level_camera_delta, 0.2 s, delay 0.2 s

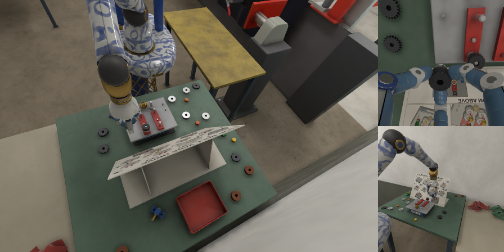R -151 581 342, -1 100 -2, 99 1 -11, 24, tips 0 -21 146, 17 9 146, -17 9 146. Base. Camera 725, 10 85 52, 99 -12 0

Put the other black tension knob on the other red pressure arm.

R537493518501433501485t500511495i485492492m514491492 B500500500
